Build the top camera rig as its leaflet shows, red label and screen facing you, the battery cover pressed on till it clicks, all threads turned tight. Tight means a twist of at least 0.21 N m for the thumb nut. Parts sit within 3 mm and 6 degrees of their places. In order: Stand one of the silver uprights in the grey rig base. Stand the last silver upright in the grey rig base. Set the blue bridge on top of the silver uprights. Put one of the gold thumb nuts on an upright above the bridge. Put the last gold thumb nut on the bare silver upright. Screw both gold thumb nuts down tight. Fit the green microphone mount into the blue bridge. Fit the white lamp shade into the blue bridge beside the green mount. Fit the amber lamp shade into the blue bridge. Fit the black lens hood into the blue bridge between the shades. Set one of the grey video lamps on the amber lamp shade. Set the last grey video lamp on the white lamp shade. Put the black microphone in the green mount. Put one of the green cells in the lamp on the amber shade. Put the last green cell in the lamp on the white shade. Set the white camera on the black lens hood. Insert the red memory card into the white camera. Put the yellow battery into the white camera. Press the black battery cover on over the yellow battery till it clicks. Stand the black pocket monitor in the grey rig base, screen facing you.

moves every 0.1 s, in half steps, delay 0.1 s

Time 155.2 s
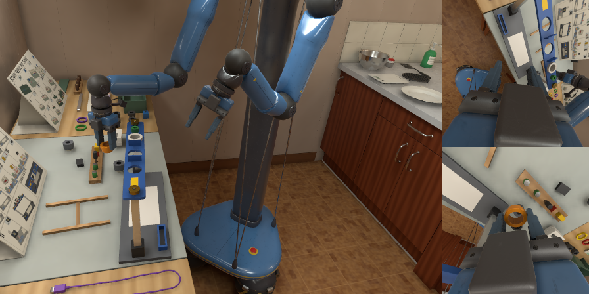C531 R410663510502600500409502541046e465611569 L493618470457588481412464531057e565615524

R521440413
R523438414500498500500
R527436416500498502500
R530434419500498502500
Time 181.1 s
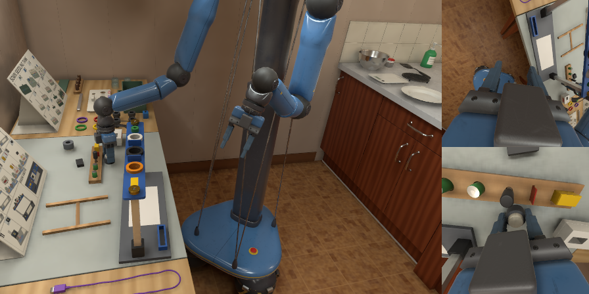C531 R401696540500600500447500585041e466615581 L520632468468591474407475528057e581620537

R500500500500500500490
R500500500500500500490
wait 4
R504474499498498498500
R512448496496496499500
R539442487489490493500
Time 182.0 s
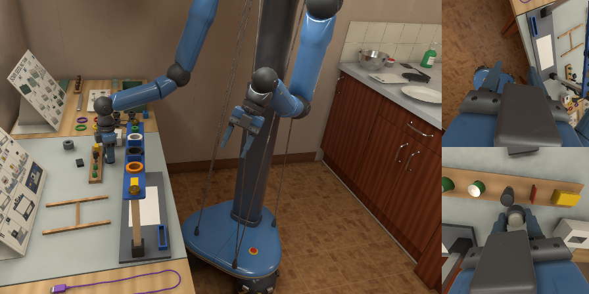C531 R402692539500600499446501584041e469616582 L520632468468591474407476528057e581620537

R568448479482484488500
R580460477478480487500
R584472477476478487500
R586478477474476487500
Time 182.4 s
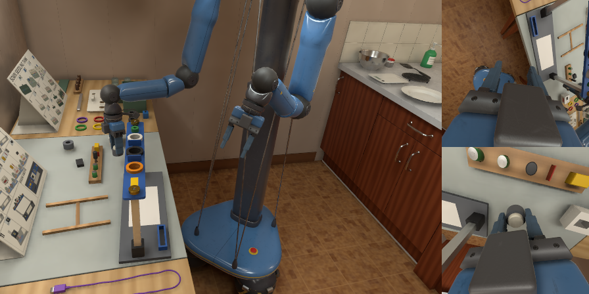C531 R416682535508599486437516576041e479619588 L520632468468591474407475528057e581620537

R586480479474478487500
R588478480474478485500
R589474484472478487500
R591468488472478487500
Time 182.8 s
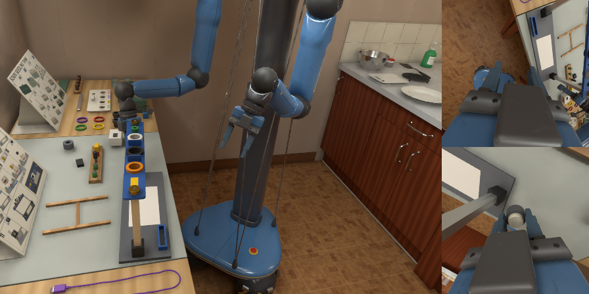C531 R435677531521593470428536559041e490620595 L520632468468591474407476528057e581620537

R595464490474478485500
R595458486474478487500
R592454476474478487500
R584450463474478489500
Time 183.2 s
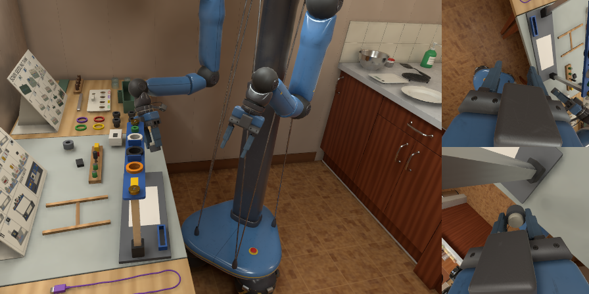C531 R455669528535583457424552538041e499620602 L520632468468591474407475528057e581620537

R578448451473476491500
R573448444473476491500
R573448440473476491500
R573446440473476493500
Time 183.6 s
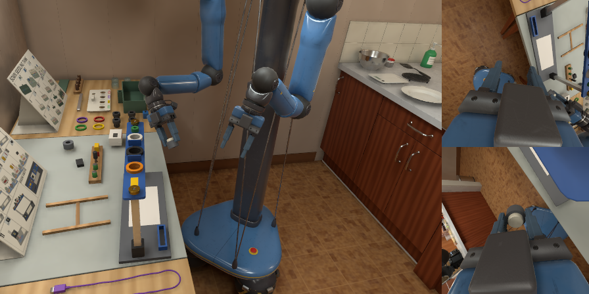C531 R470659519547573450422561517041e500619604 L520632468468591474407475528057e581620537

R575446444473476493500
R578450447475476491500
R577454454476478489500
R570464463479480491500
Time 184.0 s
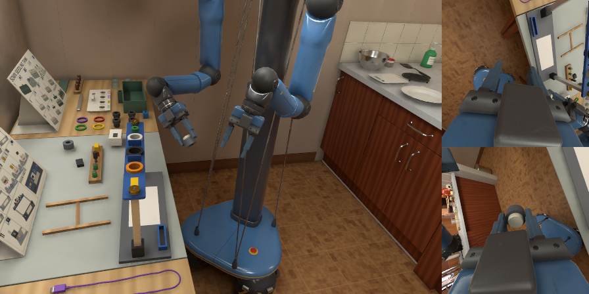C531 R489647506561558447426566487041e496620603 L520632468468591474407476528057e581620537

R559476470483484492500
R544494480489490493500
R526508486493494495500
R511510494496496497500
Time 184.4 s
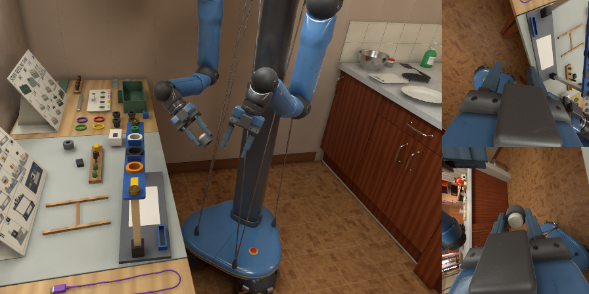C531 R501643500570549448432568473041e495620602 L520632468468591474407475528057e581620537

hold
hold
hold
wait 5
L499502510511498507500
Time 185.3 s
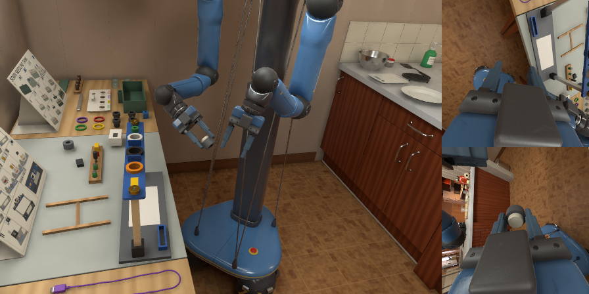C531 R502644500571548448433568471041e495620602 L520632468468591474407475528057e581620537

L501506520522498513500
L503512524528496516500
L505514526532496516503
L505514524534496516500
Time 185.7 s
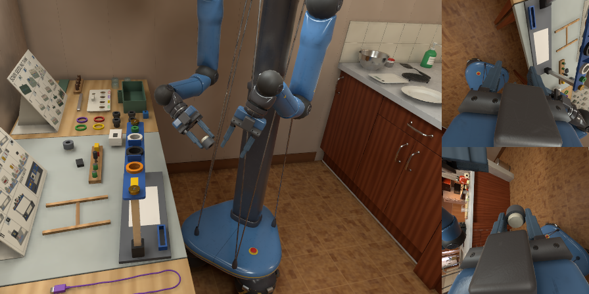C531 R501644500571548448433568471041e495620602 L521634472459591489410462521057e582620537

L507514521534496516500
L507516519532496514500
L506516517532494514500
L506514515534494514500
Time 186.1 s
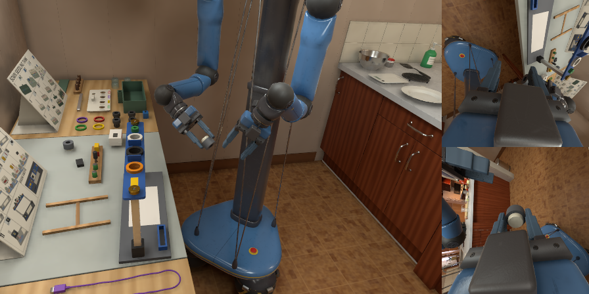C531 R502644500571548448433568471041e495620602 L522637476449586510415448507060e583620537

L508514515534494514500
L508512513532494514500
L506512513532494516500
L506510511532494516500
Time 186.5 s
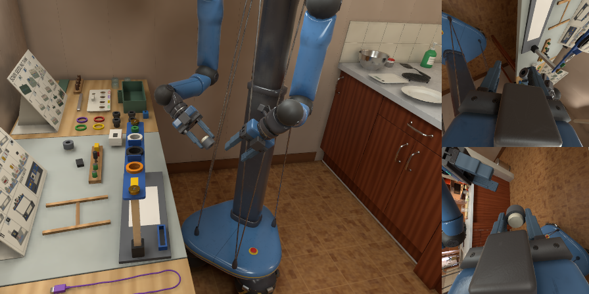C531 R502644500571548448433568471041e495620602 L523640479439574528421440488060e583620536

L506508511532494516500
L503506510532494516500
L503506510530494516500
L501504510530494516500
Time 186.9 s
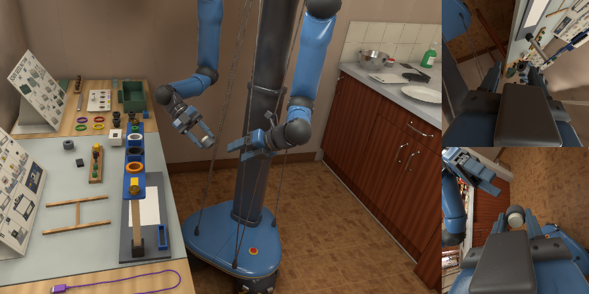C531 R502644500571548448433568471041e495620602 L524642482429557541430436469060e584620535

L500502512532494516500
L497500510531494518500
L495500511531496518500
L496498513531496518500
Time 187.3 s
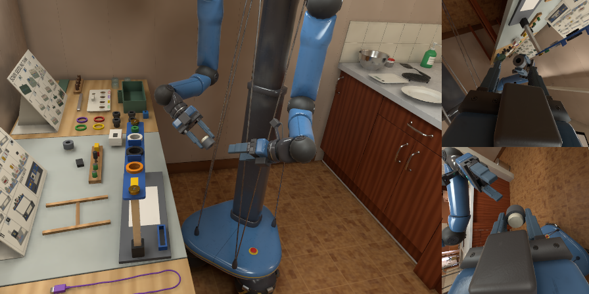C531 R502644500571548448433568471041e495620602 L524643484421536549441436451060e584620534

L494496513531496518500
L489496511531496518500
L487496512531496518500
L488498514531498518500
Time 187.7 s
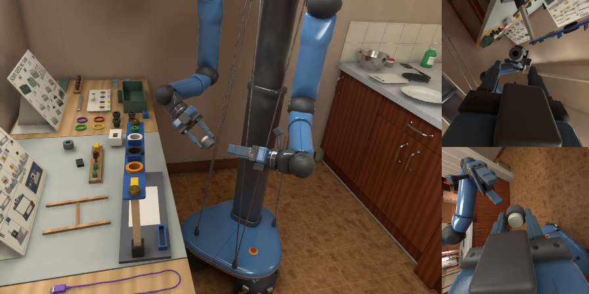C531 R502644500571548448433568471041e495620602 L522642487416513552451442435060e584620533

L487500512533498518500
L485504512533498518500
L483508512530498516500
L485514512526498513500
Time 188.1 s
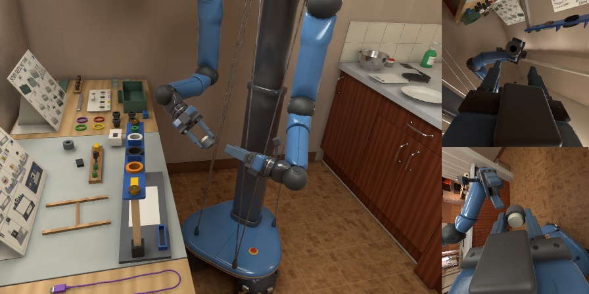C531 R502644500571548448433568471041e495620602 L519643489415488551459454421060e583619532

L487520510521500509500
L491524507515500506500
L495524505508500503500
L496518503
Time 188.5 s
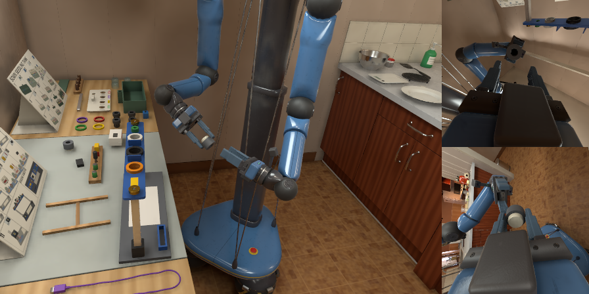C531 R502644500571548448433568471041e495620602 L516646491416475548462463415060e582619529

hold
hold
hold
hold
hold
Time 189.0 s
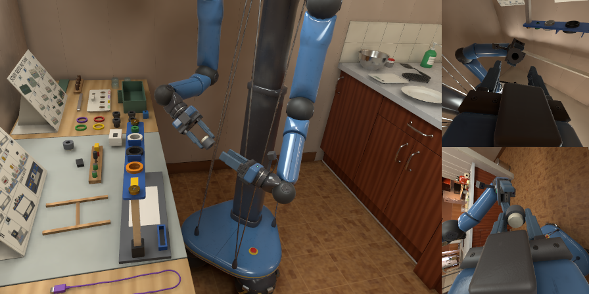C531 R502644500571548448433568471041e495620602 L516649491416475548462464415060e582619527

hold
L487494508
L472490518
L467490523
L466490521
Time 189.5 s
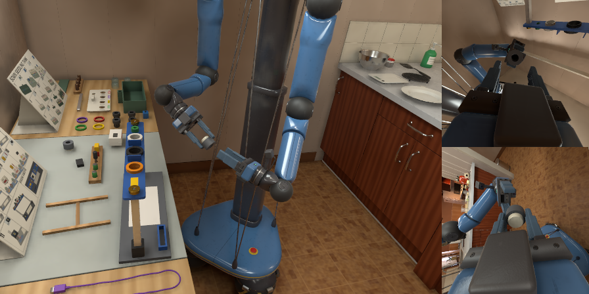C531 R502644500571548448433568471041e495620602 L512647494416475548462464415060e582619530

L466488521
L466488521
L468490518
L472490516
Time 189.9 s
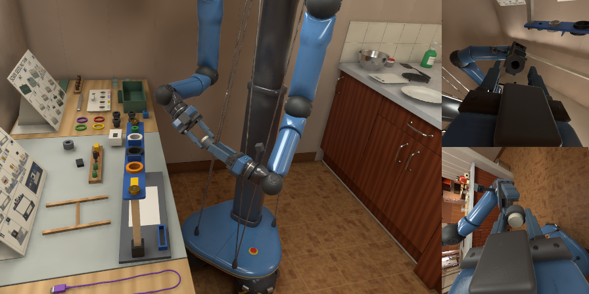C531 R502644500571548448433568471041e495620602 L504645498416475548462464415060e581619533

L483494510
L495498505
hold
L500500500500498500460
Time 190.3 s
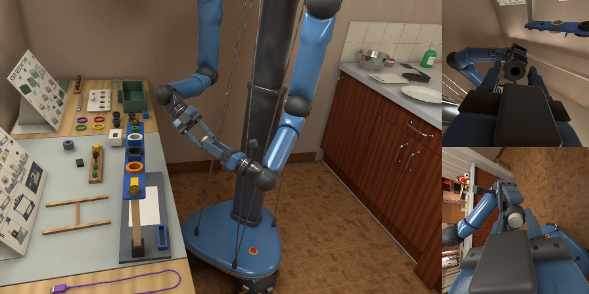C531 R501644500571548448433568471041e495620602 L501644500416475548462464415060e581620534

L500500500500498500460
L502500500500500500460
hold
L500500500500500500460
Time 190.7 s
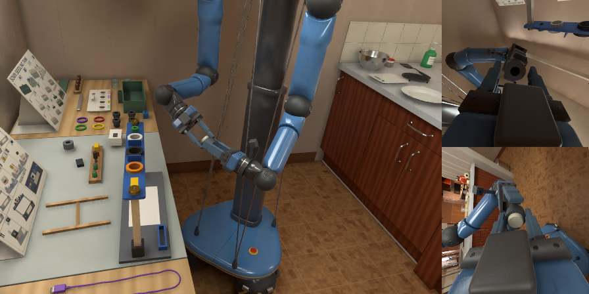C531 R502644500571548448433568471041e495620602 L501644500416475548463464415047e582620534

L498500500500500500460
hold
L500498500
hold
hold
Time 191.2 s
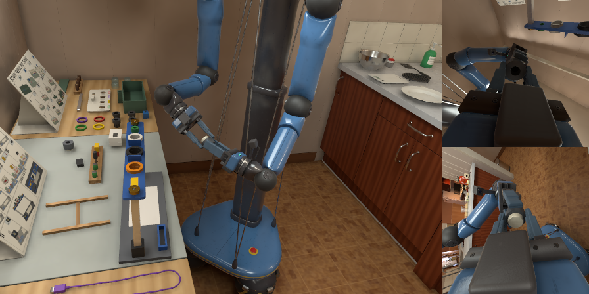C531 R501644500571548448433568471041e495620602 L501644500416475548462464415039e582620534

hold
hold
R502500500500500500510
hold
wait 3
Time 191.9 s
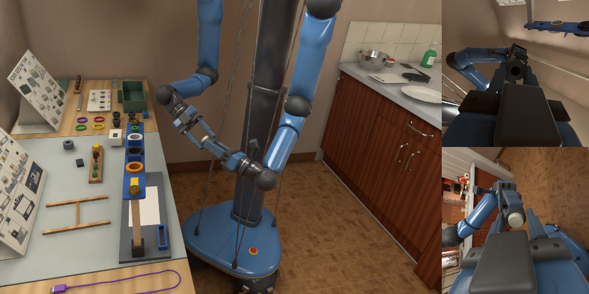C531 R502644500571548448433568471051e495620602 L501644500416475548463464415039e582620534

hold
R489492508
R472482520
R463474527
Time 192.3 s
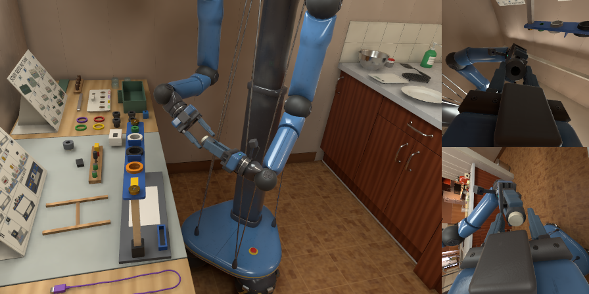C531 R499643502571548448433568471051e495620602 L501644500416475548463464415039e582620534

R459470529
R463472529
R467476524
R476484517 L500500500
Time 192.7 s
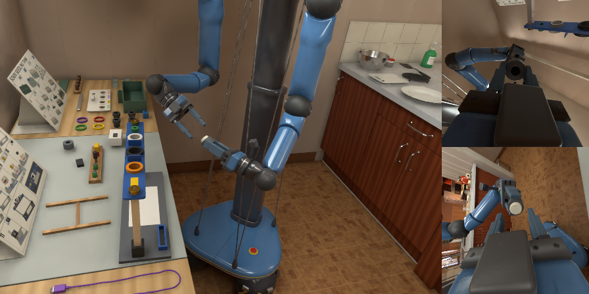C531 R491637508571548448433568471051e496620602 L501644500416475548463464415039e582620534

hold
R500498502
hold
hold
R500470514504506503500 L487494490489506495500
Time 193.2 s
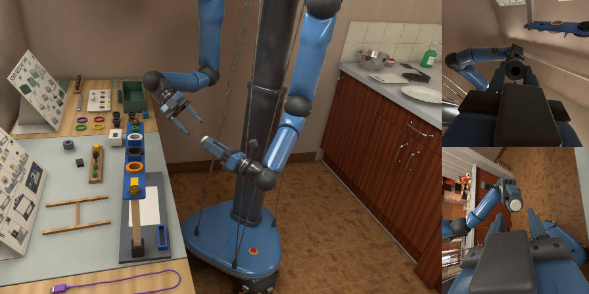C531 R489636509571548448433568471051e496620602 L501644500416475548463464415039e582620534

R498444529507512509500 L473490477479512491500
R488444532508514513500 L466486470472514489500
R475460527508512515500 L466486468470514488500
R471484508504504512500 L465486466468512486500
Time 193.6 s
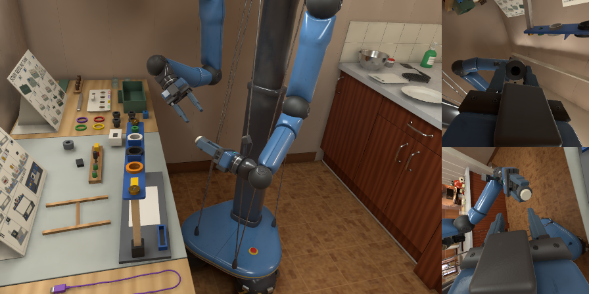C531 R487625515561557445424563481051e499620605 L495642494420492559451452427039e576618525

R470504488501496508500 L465488464468512486500
R480506486 L465488462468512486500
R493502495 L467486460468510486500
L469486462468508484500
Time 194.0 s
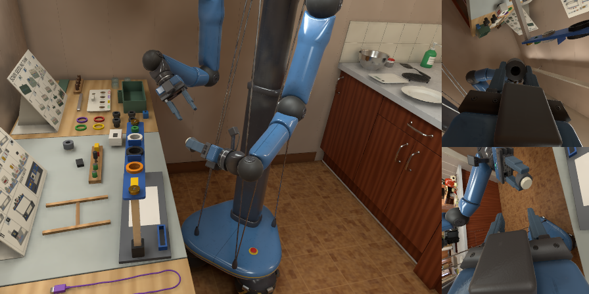C531 R482626513560559446423560480051e496620601 L487639486426515565440442445039e570614516

L471484461468508484500
R502500502498500500500 L471482459468508486500
L470482457468506486500
L470484457468506484500
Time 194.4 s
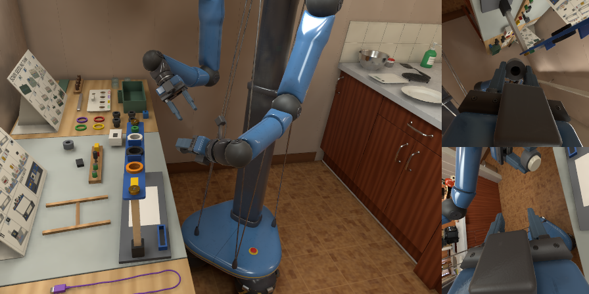C531 R483626513560559446422560480051e496620602 L480636477433540563430438464039e563609507

L470484457468506484500
L470482457468506484500
L472480457468504484500
L473480461468504484500
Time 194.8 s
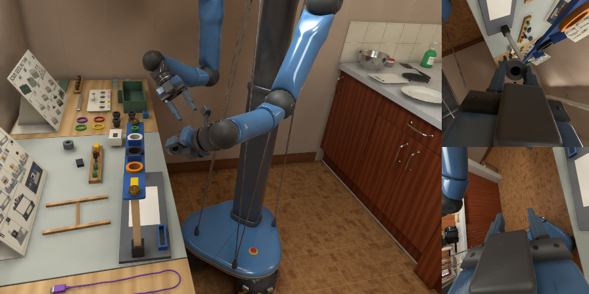C531 R482626513560559446422560480051e496620602 L474632467442562553421441482039e555603501

L473482463468506484500
L471484465467506482500
L471484465467504482500
L474486471469506482500
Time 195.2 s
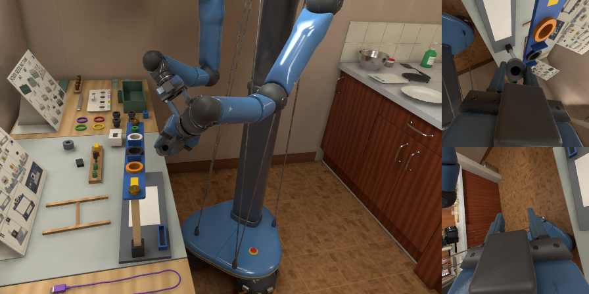C531 R482626513560559446422560480051e496620602 L468628459453580538414450499039e546597497

L475490475469506482500
L475492479469506480500
L476494483469506480500
L474496485469506482500
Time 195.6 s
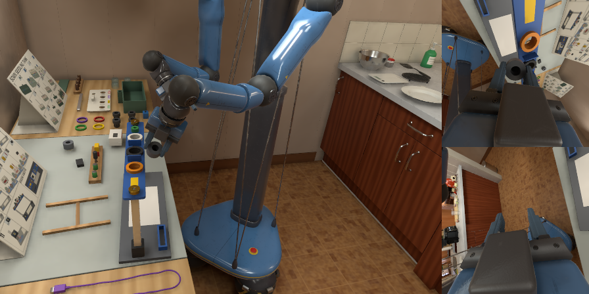C531 R482626513560559446422560480051e496620601 L462627454468593520407465513039e537590497

L474496485469506482500
L474492483469506482500
L476494483469506482500
L476496485468506484500
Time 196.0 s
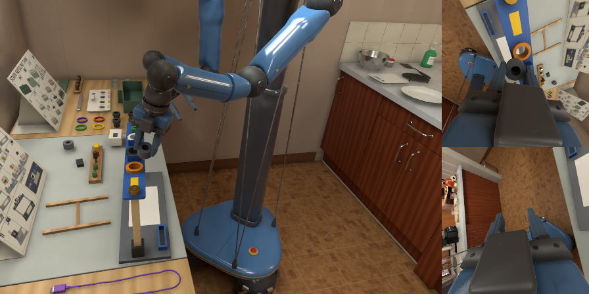C531 R482626513560559446422560480051e496620601 L456626450482598499405483524039e529585499

L476496485470504486500
L478502489472504487500
L481510490477504491500
L487520494485502494500
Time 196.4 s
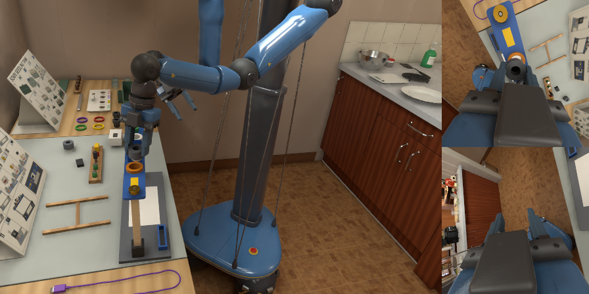C531 R482626513560559446422560480051e496620601 L451627448491597479404498529039e523582503

L494524497492502497500
L498516500
hold
hold
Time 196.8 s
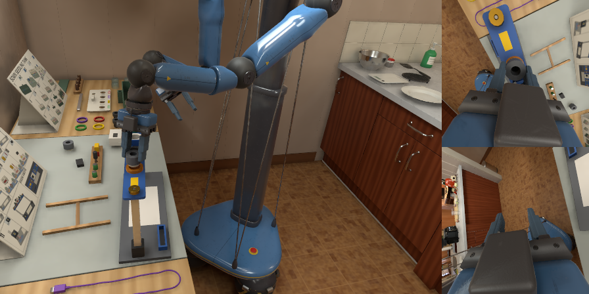C531 R482626513560559446422560480051e496620601 L450630447492597475405500530039e523582504

hold
hold
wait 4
L500502502
L500508502
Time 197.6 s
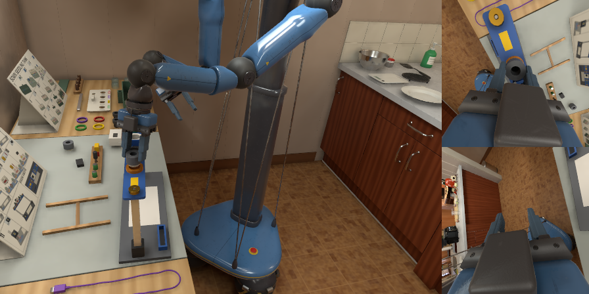C531 R482626513560559446422560480051e496620601 L450631447492597475405500530039e523582504

L502510502
L502510502
L500510500
L500510500
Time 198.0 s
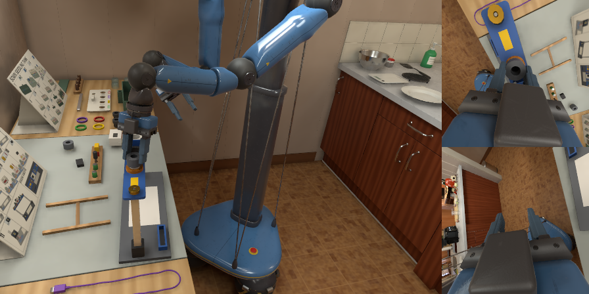C531 R482626513560559446422560480051e496620601 L451633448492597475405500530039e523582504

L500506500
hold
hold
hold
L500504500
